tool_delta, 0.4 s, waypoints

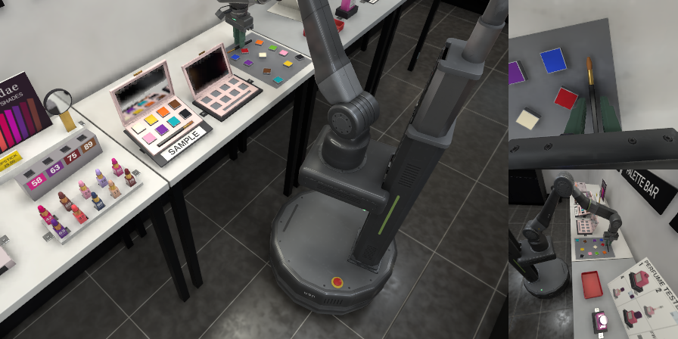R -49 824 1351, 0 100 0, -69 0 72, 20. Camera 1708, 1 77 64, 100 -1 0

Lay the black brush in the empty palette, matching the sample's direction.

R500499505
